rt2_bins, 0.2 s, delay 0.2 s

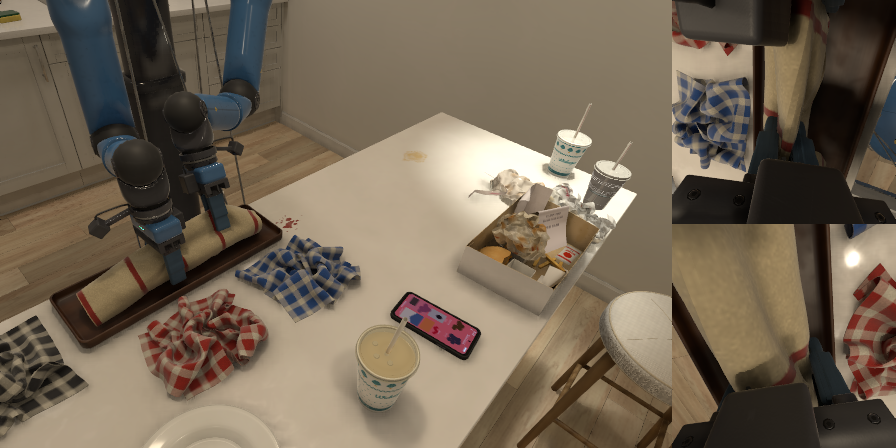R 452 -309 948, 13 0 -99, 99 -1 13, 50. L 439 -182 987, 40 -3 -91, -91 11 -41, 16. Base. Camera 1045 -562 1560, -49 61 -63, 73 68 9

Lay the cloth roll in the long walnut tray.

0 128 128 128 128 128 128 143 128 128 128 128 128 128 172 128 128 128
